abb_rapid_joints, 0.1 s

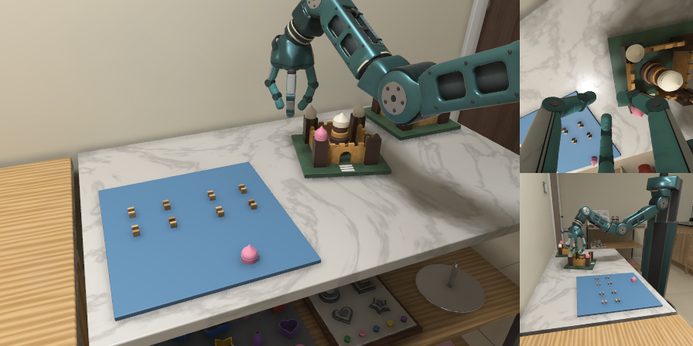R joints 36 54 67 15 -84 159, 584 -335 138, 0 -1 -100, -98 20 0, 37, tips 0 -27 153, 23 13 152, -23 13 152. Torso joints 550. Base. Camera 283 528 514, 34 -78 -52, -92 -40 0
MoveAbsJ [36.3,54.2,67.0,15.5,-84.0,158.8], vmax, fine, tool0;
g_MoveTo 36.6;
Set_thumb [0.0,-26.9,152.6];
Set_index [23.0,13.3,152.3];
Set_middle [-22.9,13.2,152.3];
Set_torso [549.6];
Set_base [0.0,0.0,0.0];

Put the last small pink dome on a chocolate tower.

MoveAbsJ [30.6,49.7,77.0,16.9,-89.9,159.2], vmax, fine, tool0;
g_MoveTo 36.7;
Set_thumb [0.0,-26.2,152.6];
Set_index [23.8,13.8,152.3];
Set_middle [-22.7,13.8,152.3];
